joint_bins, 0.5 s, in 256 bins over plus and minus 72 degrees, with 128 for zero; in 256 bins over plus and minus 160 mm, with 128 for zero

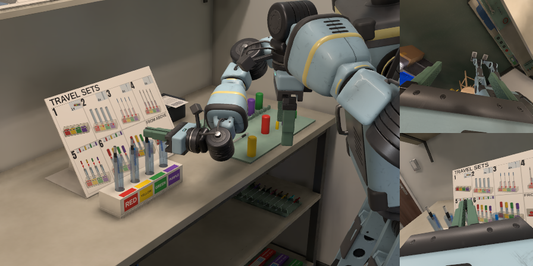R joints 87 6 -117 80 -6 -97 120, 609 -71 189, 95 -31 0, -31 -95 0, 7. L joints 117 76 -76 134 -66 108 -117, 280 324 381, 0 0 -100, 0 -100 0, 110. Torso joints 502. Base. Camera 385 1348 807, 5 -92 -40, -100 -6 1

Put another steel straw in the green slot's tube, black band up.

126 127 128 125 127 129 129 10 128 128 128 128 128 128 128 255 128 128 128 128
